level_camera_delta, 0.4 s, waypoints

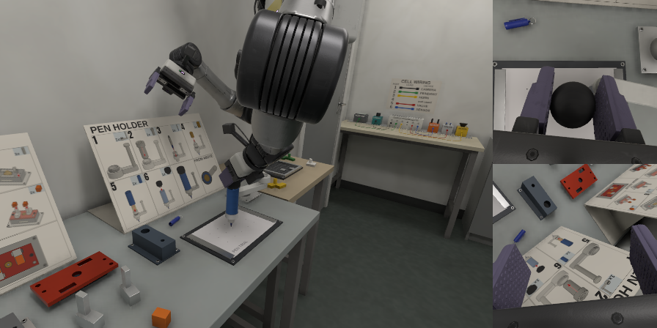R -207 77 757, -13 64 -76, -77 -55 -33, 94. L -23 266 687, -52 69 49, 69 0 73, 38. Base. Camera 418, 2 31 95, 100 -6 0

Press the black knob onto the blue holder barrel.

R500500500 L500514500500500500490 B500500500
